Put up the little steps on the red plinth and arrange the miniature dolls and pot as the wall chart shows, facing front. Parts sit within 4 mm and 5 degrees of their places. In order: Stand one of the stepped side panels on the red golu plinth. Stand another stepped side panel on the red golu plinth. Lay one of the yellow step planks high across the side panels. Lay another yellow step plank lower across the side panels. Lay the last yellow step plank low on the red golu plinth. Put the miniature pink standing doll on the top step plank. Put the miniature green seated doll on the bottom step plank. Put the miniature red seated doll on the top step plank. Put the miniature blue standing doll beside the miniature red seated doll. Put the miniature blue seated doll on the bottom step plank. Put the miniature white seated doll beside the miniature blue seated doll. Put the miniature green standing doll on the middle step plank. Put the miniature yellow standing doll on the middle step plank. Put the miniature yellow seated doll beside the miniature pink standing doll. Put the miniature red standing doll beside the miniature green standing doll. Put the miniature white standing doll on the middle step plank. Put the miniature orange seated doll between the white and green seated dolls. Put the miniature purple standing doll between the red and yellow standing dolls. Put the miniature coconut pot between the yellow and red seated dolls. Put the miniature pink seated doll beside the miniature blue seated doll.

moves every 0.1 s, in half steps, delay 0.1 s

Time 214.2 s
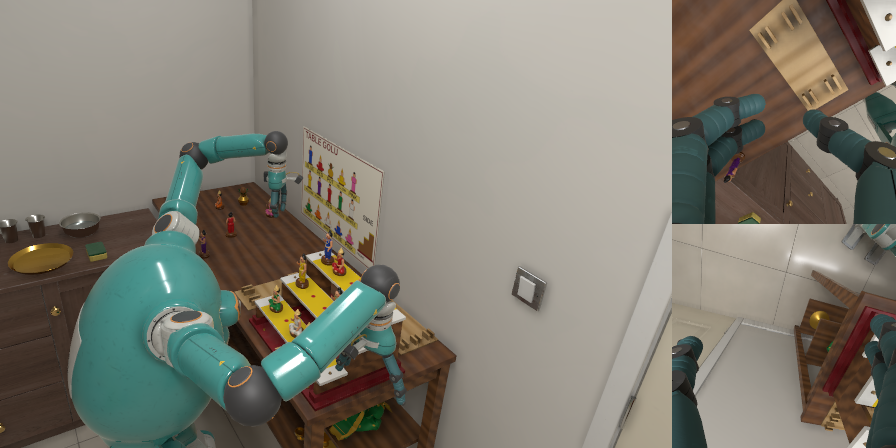C526 R530689454501600500423500563126t500425645i512575646m488574646e477655407 L460685641501600505490505401030t500524645i512477646m488477647e390648655

L445538587500478500500
L443540586500476500500
L443540586500476500500
L445538587498478500500e456536497
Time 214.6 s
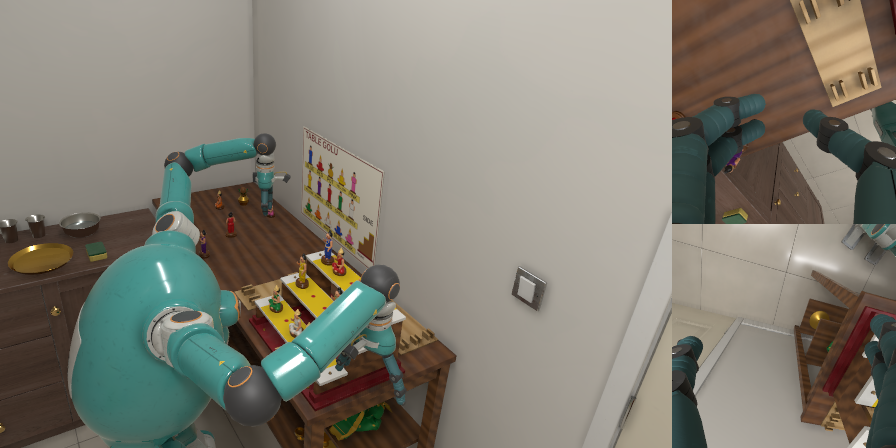C526 R530689454500600500423500563126t500425645i512575646m488574646e477655407 L448693660500600505508505400030t500524645i512477646m488477647e376657656

L445538587498478500500
L445538585500478500500
L443540586500478502500
L445538587500478500500
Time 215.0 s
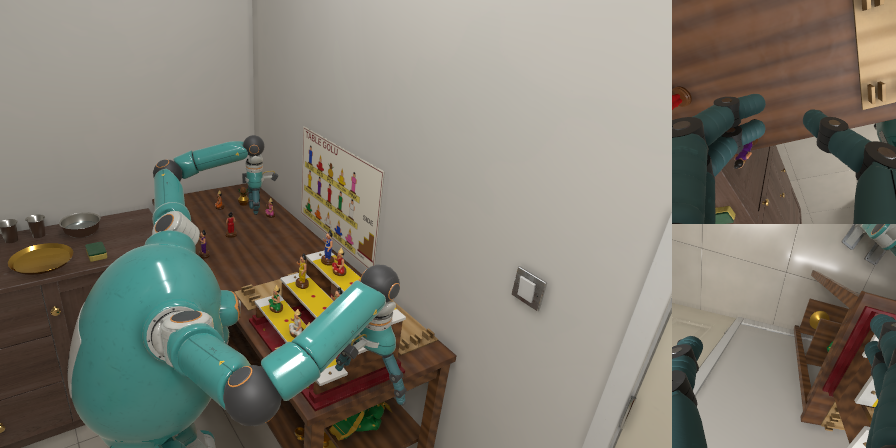C526 R530689455500600500423500563126t500425645i512575646m488574646e477655407 L434703681499600503527503404030t500524645i512477646m488477647e366664654

L445538587500476500500
L445538587500476500500e494510499
L443538586500478500500
L443538584500478498500
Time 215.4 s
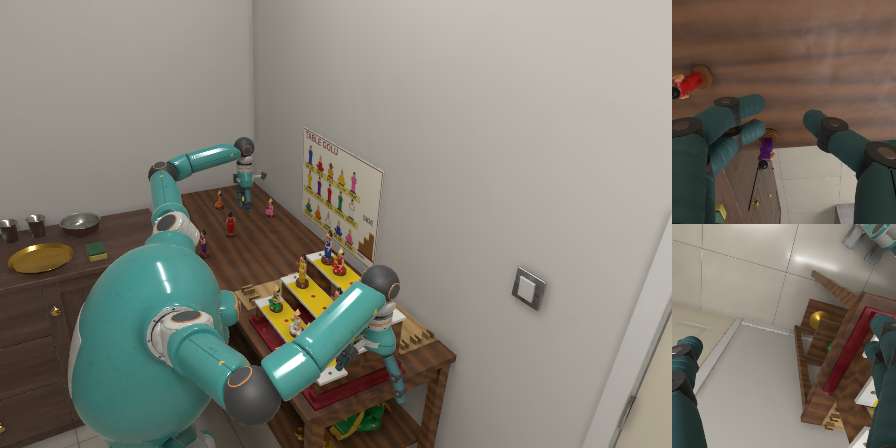C526 R530689454500600500423500563126t500425645i512575646m488574646e477655407 L423710698499600501541502409030t500524645i512477646m488477647e364665654

L445538585500478500500
L447538585500478500500
L448536583500478500500
L449534577500480500500
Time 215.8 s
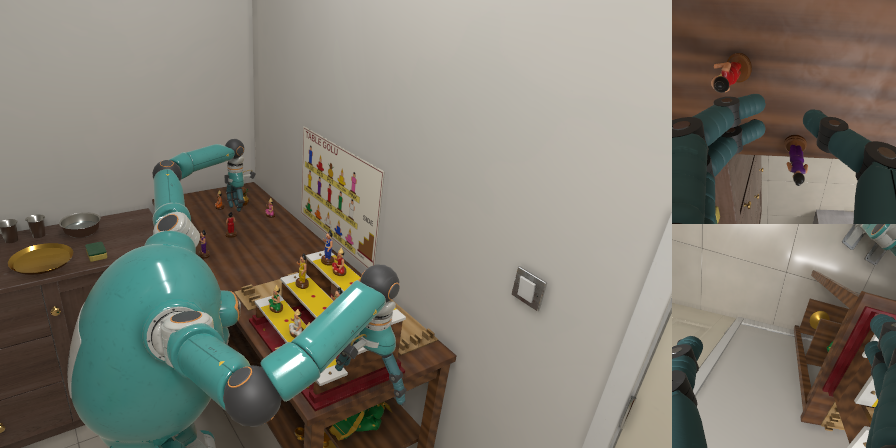C526 R530689454501600500423500563126t500425645i512575646m488574646e477656407 L411718717499600500556500417030t500524645i512477646m488477647e369663655

L461524559500486498500
L476514538502490498500
L490506518
hold
